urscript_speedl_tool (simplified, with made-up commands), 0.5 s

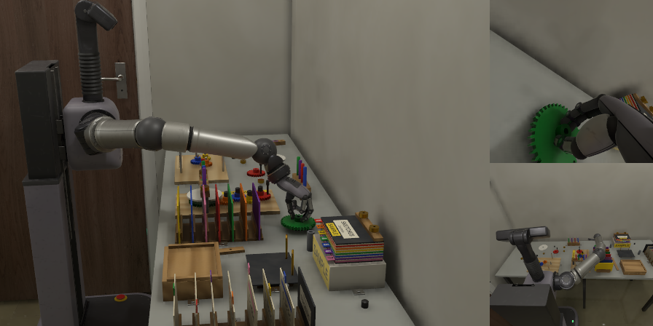R 138 619 1472, 0 100 0, 92 0 -39, 14, tips 13 24 105, 20 51 106, 5 52 106, -8 34 51. Base. Camera 655, 0 30 95, 100 1 0

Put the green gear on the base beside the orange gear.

speedl(in_tool([0.112, -0.165, -0.113, 0.00, 0.00, -0.02]), a=5)
rq_move(255)
set_thumb([0.000, 0.005, 0.000])
set_index([0.000, 0.000, 0.000])
set_middle([0.000, -0.002, 0.000])
set_ring([0.000, 0.003, -0.007])
set_base([0.000, 0.000, 0.000])
